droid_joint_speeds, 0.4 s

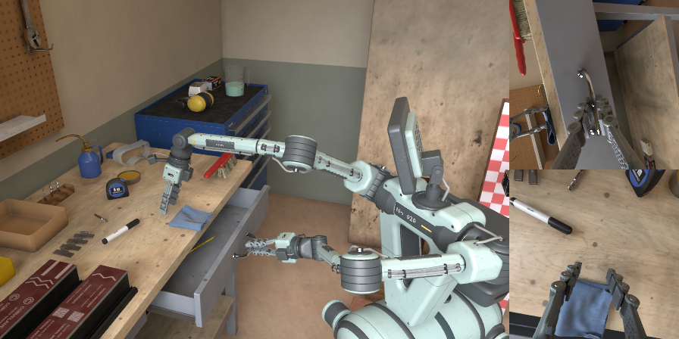R joints 122 -7 115 64 54 70 -4, 669 -487 199, 21 -21 -95, -70 -71 0, 50. L joints 97 -10 -115 105 3 -51 -156, 444 -343 52, 51 -79 -33, -24 24 -94, 10. Torso joints 247. Camera 979 731 926, -40 -80 -44, -89 45 0

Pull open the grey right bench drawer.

[0.00, 0.00, 0.00, 0.01, 0.00, -0.01, 0.00, 0.57, 0.01, 0.19, -0.08, 0.71, -0.14, -0.54, 0.07, 1.00, 0.003]
